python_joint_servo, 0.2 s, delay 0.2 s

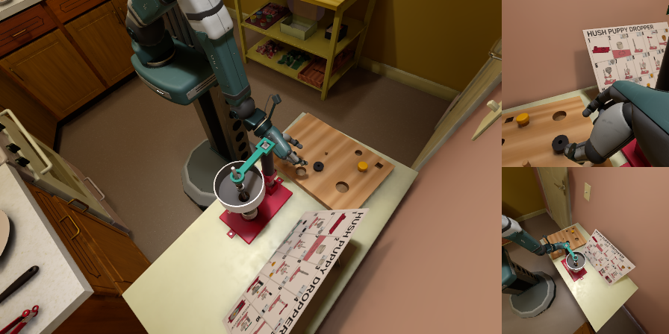R joints -93 48 120 -47 58, -5 581 122, -53 49 -69, 64 77 5, 33, tips 15 14 124, 15 80 125, 6 44 75. Torso joints 668. Base. Camera 380 820 788, -31 -43 -85, -68 73 -11
arm.servo_j([-1.619, 0.840, 2.095, -0.814, 1.012])
arm.gripper.move(0.033)
arm.move_thumb(0.015, 0.014, 0.124)
arm.move_index(0.015, 0.080, 0.125)
arm.move_middle(0.006, 0.044, 0.075)
torso.move(0.668)
base.move(0.000, 0.000, 0.000)

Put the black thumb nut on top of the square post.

arm.servo_j([-1.613, 0.975, 2.032, -0.925, 1.133])
arm.move_thumb(0.015, 0.013, 0.124)
arm.move_index(0.015, 0.081, 0.125)
